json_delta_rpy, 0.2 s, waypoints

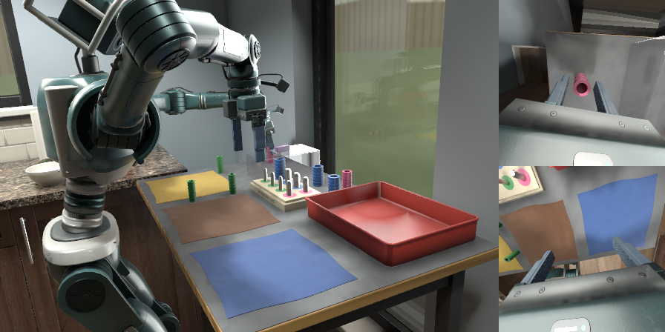R 308 -280 208, 0 0 -100, 0 -100 0, 110. L 637 287 51, 21 -4 -98, -18 -98 0, 47. Base. Camera -12 -1052 406, 37 89 -27, 91 -40 -6

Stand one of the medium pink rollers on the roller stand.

{"left": {"position": {"x": -0.2, "y": 0.0, "z": -0.1}, "rotation": {"roll": 0.0, "pitch": 0.1, "yaw": -0.1}, "grip": 0.40}, "base": {"forward": -0.1, "left": 0.0, "turn_left": 0.0}}
